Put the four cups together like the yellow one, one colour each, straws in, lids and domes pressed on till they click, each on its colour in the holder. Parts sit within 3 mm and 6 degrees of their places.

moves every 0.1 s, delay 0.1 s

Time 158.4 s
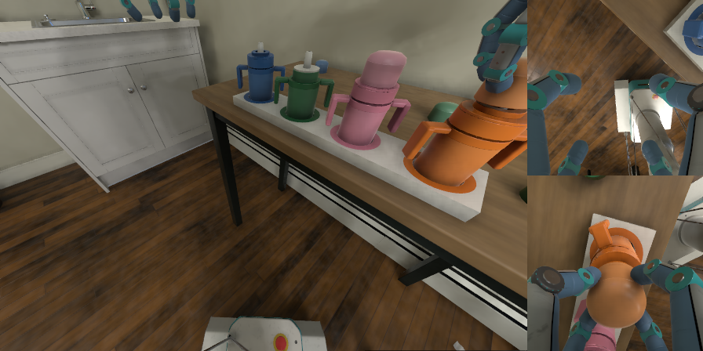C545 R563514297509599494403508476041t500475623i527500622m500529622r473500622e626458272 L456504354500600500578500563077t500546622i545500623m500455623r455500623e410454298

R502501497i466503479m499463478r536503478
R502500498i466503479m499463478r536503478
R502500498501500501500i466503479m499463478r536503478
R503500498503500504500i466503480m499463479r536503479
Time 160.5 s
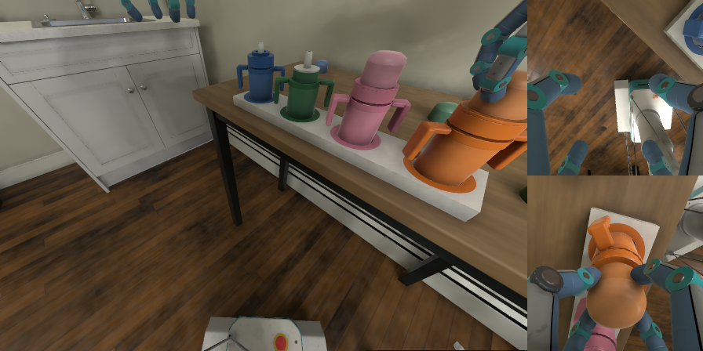C545 R564516296499600500403499476041t500475622i527500622m500529622r473500622e631458266 L456504354500600500578500563077t500546622i545500623m500455623r455500623e410454298

hold
R500497499
hold
hold
R500501499t500523489i470500484m500468484r531500484
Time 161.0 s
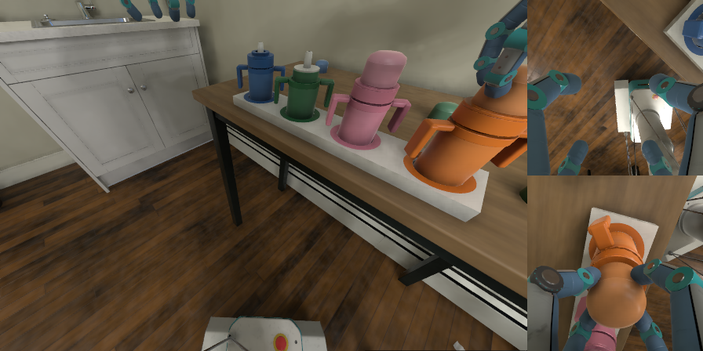C545 R564515296499600500403499476041t500475622i527500622m500529622r473500622e631458266 L456504354500600500578500563077t500546622i545500623m500455623r455500623e410454298

R500503499t500510496i486500495m500485495r514500495
R500502499t500499500i500500501m500500501r500500501
Rt500498500i501500500m500501500r498500500
R500499499t500497500i502500500m500502500r497500500
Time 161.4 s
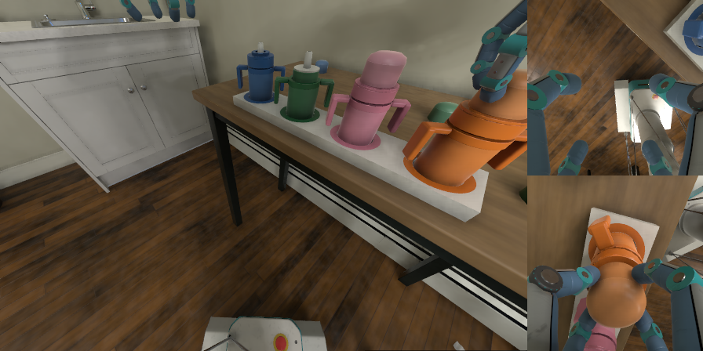C545 R564516296499600500403499476045t500473623i529500623m500531623r471500623e631459267 L456504354500600500578500563077t500546622i545500623m500455623r455500623e410454298

R500497499t500497499i503500499m500503499r497500499
R501488499t500488500i511500500m500511500r490500500
R504479498t500481500i519500500m500519500r482500500
R514475494500502500500t500481501i518500501r483500501
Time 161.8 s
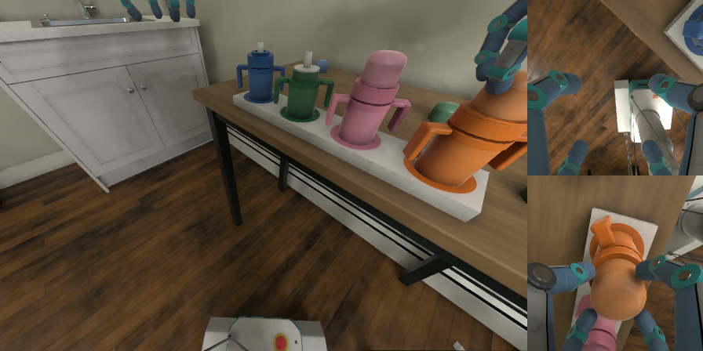C545 R565511296500600500403500476064t500462623i537500623m500540623r462500623e631456266 L456504354500600500578500563077t500546622i545500623m500455623r455500623e410454298

R526477489500504500500i513500500m500510500r488500500
R537486485500506500500m500504500r494500500
R544497483500506500500
R544511484500506500500
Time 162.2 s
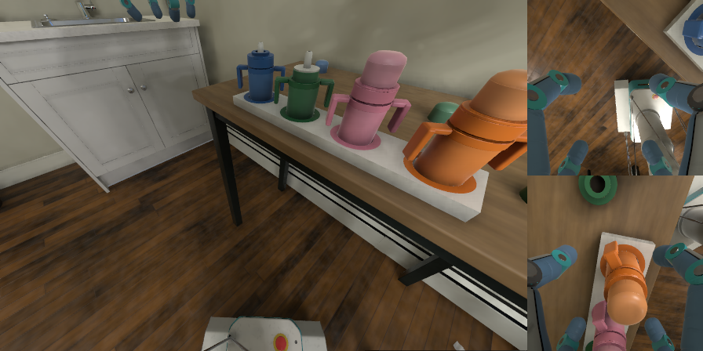C545 R580506291500600500401500484086t500450623i550500623m500550623r451500623e640450249 L456504354500600500578500563077t500546622i545500623m500455623r455500623e410454298

R541522485500506500500
R534533488500506500500
R526540490500506500500
R518544494500506499500
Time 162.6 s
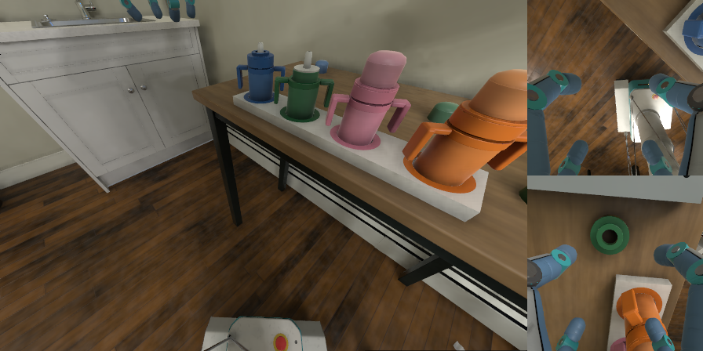C545 R595520285499600500400499493087t500450623i550500623m500550623r450500623e644449234 L456504354500600500578500563077t500546622i545500623m500455623r455500623e410454298

R511544496500506499500
R505535498500505500500
R502524499500505500500e501508505
R500512499e500503504
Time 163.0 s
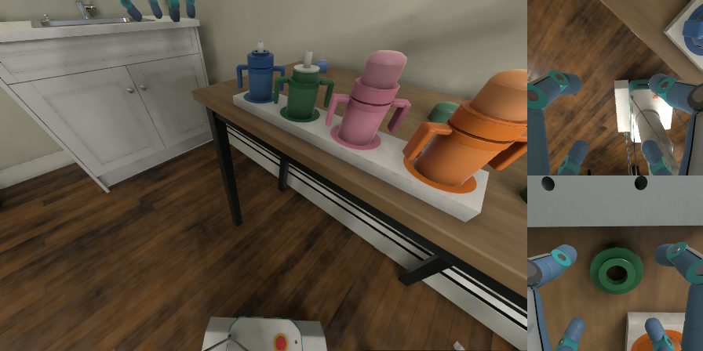C545 R598536284499600499400499501087t500450623i550500623m500550623r450500623e645455235 L456504354500600500578500563077t500546622i545500623m500455623r455500623e410454298

hold
hold
hold
R500502499t500505500i495500500m500495500r505500500
R499506499
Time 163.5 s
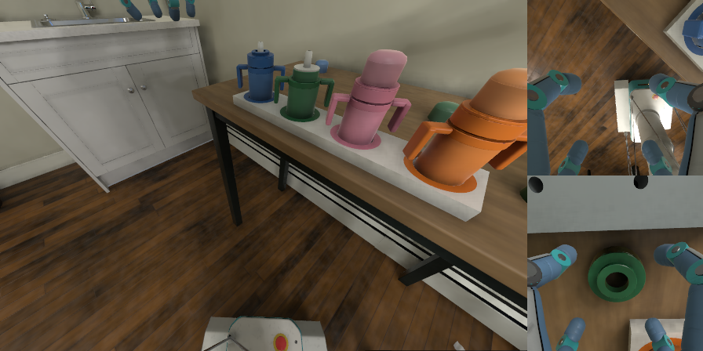C545 R598537284500600500400500502086t500451623i550500623m500549623r451500623e645455236 L456504354500600500578500563077t500546622i545500623m500455623r455500623e410454298

R499509499500501500500t500505500i495500500m500495500
R499511499t500504500i495500500m500495500r505500500
R499512499t500504500i495500500m500495500r505500500
R500511500t500505500i495500500m500495500r505500500
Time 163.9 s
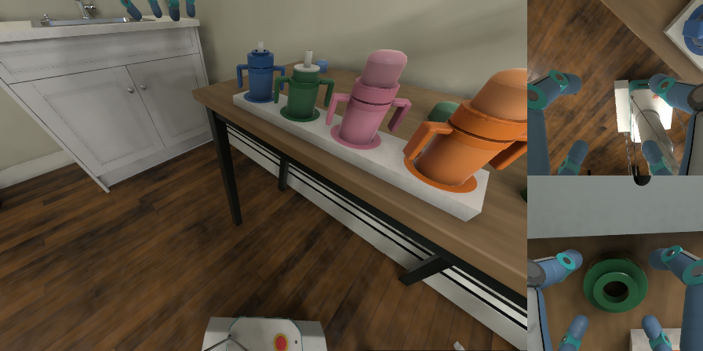C545 R598543284500600500400500502073t500457623i544500623m500543623r457500623e645458238 L456504354500600500578500563077t500546622i545500623m500455623r455500623e410454298

R500508499t500505500i495500500m500495500r505500500
R500505499t500505500i495500500m500495500r505500500
R500502500t500505500i495500500m500495500r505500500
Rt500505500i495500500m500495500r505500500
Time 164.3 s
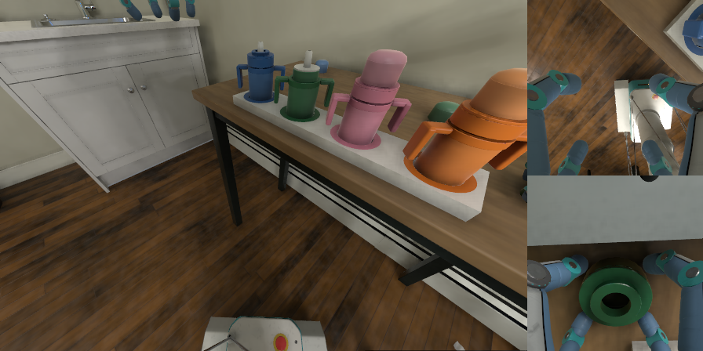C545 R598546284500600499400500503062t500462623i538500623m500538623r462500623e645460238 L456504354500600500578500563077t500546622i545500623m500455623r455500623e410454298

Rt500505500i495500500m500495500r505500500
Rt500505500i495500500m500495500r506500500
R500497499t500501500i499500500m500499500r502500500
R500491499t500511497i485500496m500485496r515500496
R500482499t500521492i471500489m500470488r529500488
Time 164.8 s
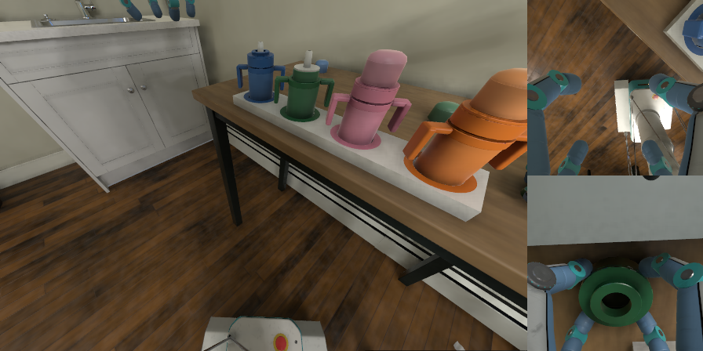C545 R598545284500600499400500502057t500465624i536500623m500536624r465500624e645459238 L456504354500600500578500563077t500546622i545500623m500455623r455500623e410454298

R500470499t500529486i461500480m500461479r539500479
R499459499t500528487m500462480r538500480
R495452502i463500481
R490450506500499500500r537500481
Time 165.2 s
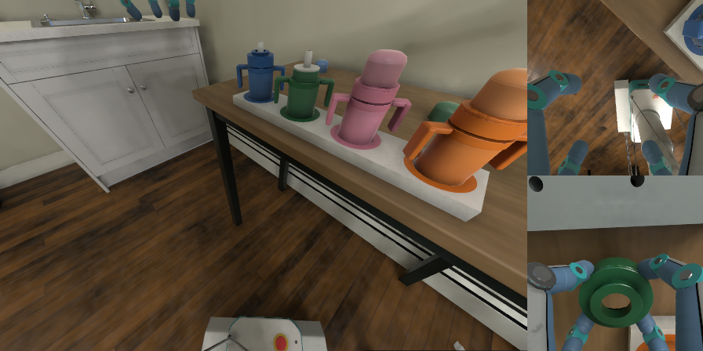C545 R598531285500600500400500503053t500468623i533500623m500534623r467500623e644451234 L456504354500600500578500563077t500546622i545500623m500455623r455500623e410454298

R483453512500497500500
R476458517500495500500
R469464522500494500500e489502538
R465470525500493500500e485502544
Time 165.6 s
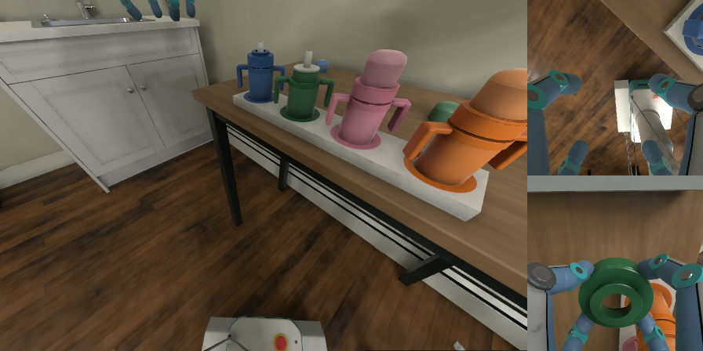C545 R589511291500600500400500497053t500468623i533500623m500534623r467500623e641450244 L456504354500600500578500563077t500546622i545500623m500455623r455500623e410454298

R462477527500493500500
R460483529500494500500
R459488530500493500500
R459491530500493500500
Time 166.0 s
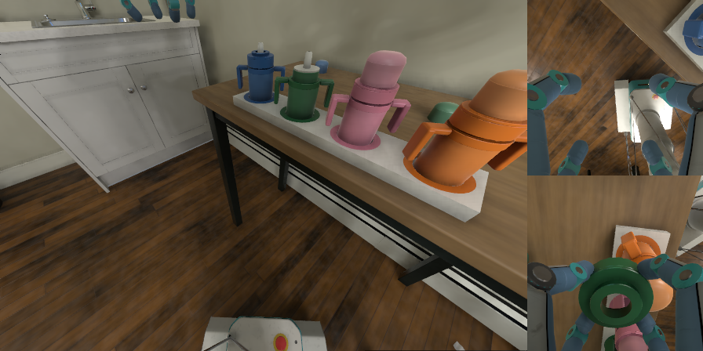C545 R572503304500600500401500487053t500468623i533500623m500534623r467500623e630453266 L456504354500600500578500563077t500546622i545500623m500455623r455500623e410454298

R459494530501494501500
R459497530501494501500
R458500530500493500500e460501533
R458502531500493500500
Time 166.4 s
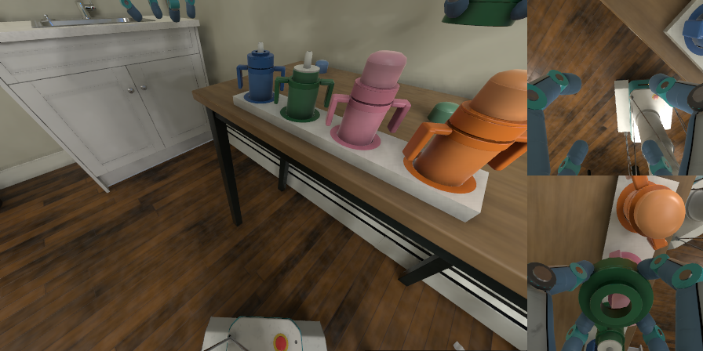C545 R553501317500600499403500477053t500468623i533500623m500534623r467500623e613454283 L456504354500600500578500563077t500546622i545500623m500455623r455500623e410454298

R458505530501493500500
R459508530501494500500
R459510530501494501500
R460512529501493501500
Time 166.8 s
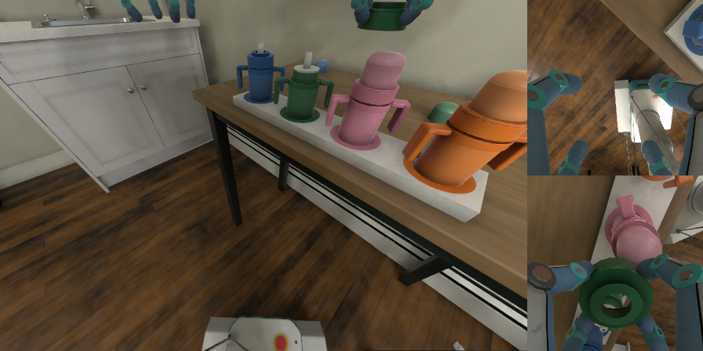C545 R535505331500600499406500467053t500468623i533500623m500534623r467500623e593457293 L456504354500600500578500563077t500546622i545500623m500455623r455500623e410454298

R465517525501493500500
R471520521501494500500
R483520513501496501500
R493518505500497500500
